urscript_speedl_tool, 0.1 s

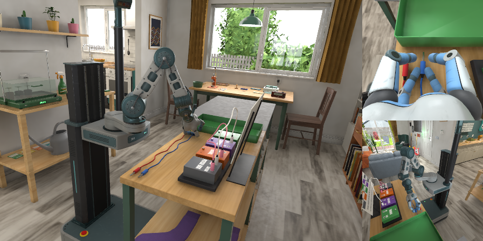R 112 492 1335, 30 71 64, 43 50 -75, 33, tips 0 -33 157, 32 0 158, 0 19 157, -19 0 157. Base. Camera 517, 2 31 95, 100 -6 0

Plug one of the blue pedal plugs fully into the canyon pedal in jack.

speedl(in_tool([0.015, -0.024, -0.030, 0.00, 0.00, 0.00]), a=5)
rq_move(228)
set_thumb([0.000, 0.000, 0.000])
set_index([0.000, 0.000, 0.000])
set_middle([0.000, 0.000, 0.000])
set_ring([0.000, 0.000, 0.000])
set_base([0.000, 0.000, 0.00])
